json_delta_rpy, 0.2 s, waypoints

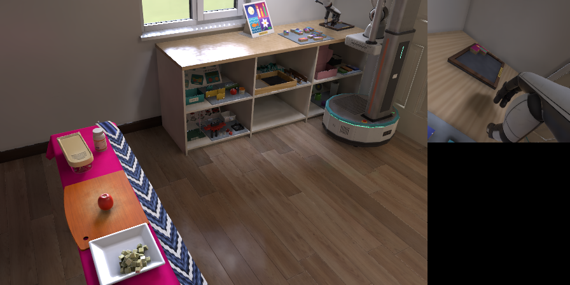R 509 62 83, 3 -1 -100, 2 -100 1, 51, tips 21 30 177, 33 102 178, 9 103 178, -14 57 94, -30 56 84. Base. Camera -2009 2561 1005, 74 -39 -54, -46 -89 1

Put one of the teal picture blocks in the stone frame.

{"arm": {"position": {"x": -61.1, "y": 99.4, "z": -10.0}, "rotation": {"roll": 0.6, "pitch": 1.4, "yaw": -1.0}, "thumb": {"thumb_x": 0.1, "thumb_y": -0.4, "thumb_z": 0.0}, "index": {"index_x": 0.0, "index_y": 0.2, "index_z": 0.0}, "middle": {"middle_x": 0.0, "middle_y": 0.3, "middle_z": 0.0}, "little": {"little_x": -0.4, "little_y": -0.2, "little_z": 0.2}}, "base": {"forward": 0.2, "left": -0.3, "turn_left": 0.0}}
